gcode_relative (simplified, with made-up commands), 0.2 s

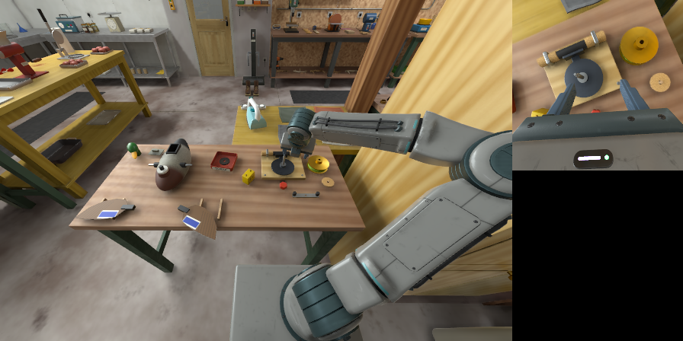R 539 -4 146, 46 -13 -88, -30 -95 -2, 72. Camera 19 151 602, 68 0 -73, 1 -100 0

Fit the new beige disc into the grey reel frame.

G91 G1 X-14.9 Y-44.9 Z0.5 A0.1 B0.0 C-4.8 S72.0
